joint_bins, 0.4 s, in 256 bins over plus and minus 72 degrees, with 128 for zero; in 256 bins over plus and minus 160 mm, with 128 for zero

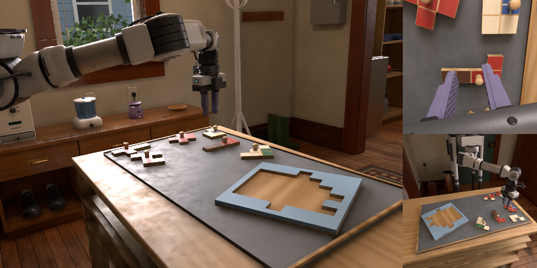R joints 34 103 -98 79 -76 85 -54, 834 59 123, -1 0 -100, 99 13 0, 32. Torso joints 635. Base. Camera 146 -862 382, 55 79 -28, 81 -59 -5

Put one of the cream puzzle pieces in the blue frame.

101 119 121 92 127 126 156 74 128 128 128 128
